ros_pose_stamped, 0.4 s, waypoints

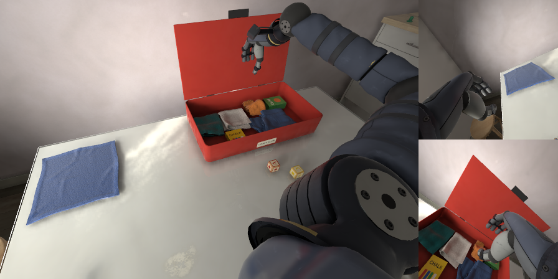R 485 -640 324, 17 -7 -98, 91 -38 19, 55, tips 15 12 124, 21 82 125, 4 83 125, -13 81 122, -28 82 109. L 471 252 224, 41 -26 -87, -87 18 -46, 30, tips 15 -25 124, 21 -69 125, 4 -70 125, -13 -69 122, -28 -72 109. Base. Head -45 46. Camera 107 -57 646, 49 -49 -72, -71 -71 0
right_pose: {position: {x: 0.4855, y: -0.6398, z: 0.3236}, orientation: {x: 0.828, y: 0.552, z: 0.052, w: 0.079}}
right_gripper: {position: 0.0551}
right_thumb: {thumb_x: 0.0152, thumb_y: 0.0125, thumb_z: 0.1245}
right_index: {index_x: 0.0210, index_y: 0.0820, index_z: 0.1251}
right_middle: {middle_x: 0.0043, middle_y: 0.0831, middle_z: 0.1254}
right_ring: {ring_x: -0.0128, ring_y: 0.0806, ring_z: 0.1217}
right_little: {little_x: -0.0277, little_y: 0.0817, little_z: 0.1094}
left_pose: {position: {x: 0.4715, y: 0.2516, z: 0.2241}, orientation: {x: -0.595, y: 0.763, z: -0.236, w: 0.086}}
left_gripper: {position: 0.0299}
left_thumb: {thumb_x: 0.0148, thumb_y: -0.0246, thumb_z: 0.1244}
left_index: {index_x: 0.0210, index_y: -0.0691, index_z: 0.1254}
left_middle: {middle_x: 0.0040, middle_y: -0.0697, middle_z: 0.1250}
left_ring: {ring_x: -0.0129, ring_y: -0.0695, ring_z: 0.1218}
left_little: {little_x: -0.0276, little_y: -0.0718, little_z: 0.1094}
base: {forward: 0.0000, left: 0.0000, turn_left: 0.000}
head: {pan: -0.784, tilt: 0.803}

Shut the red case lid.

right_pose: {position: {x: 0.5908, y: -0.7151, z: 0.4148}, orientation: {x: 0.837, y: 0.488, z: 0.123, w: 0.215}}
right_gripper: {position: 0.0486}
right_thumb: {thumb_x: 0.0151, thumb_y: 0.0138, thumb_z: 0.1245}
right_index: {index_x: 0.0210, index_y: 0.0789, index_z: 0.1251}
right_middle: {middle_x: 0.0043, middle_y: 0.0797, middle_z: 0.1255}
right_ring: {ring_x: -0.0128, ring_y: 0.0800, ring_z: 0.1217}
right_little: {little_x: -0.0279, little_y: 0.0815, little_z: 0.1093}
left_pose: {position: {x: 0.4716, y: 0.2517, z: 0.2242}, orientation: {x: -0.595, y: 0.763, z: -0.236, w: 0.086}}
left_gripper: {position: 0.0301}
left_thumb: {thumb_x: 0.0149, thumb_y: -0.0243, thumb_z: 0.1244}
left_index: {index_x: 0.0210, index_y: -0.0690, index_z: 0.1254}
left_ring: {ring_x: -0.0129, ring_y: -0.0695, ring_z: 0.1217}
left_little: {little_x: -0.0273, little_y: -0.0720, little_z: 0.1094}
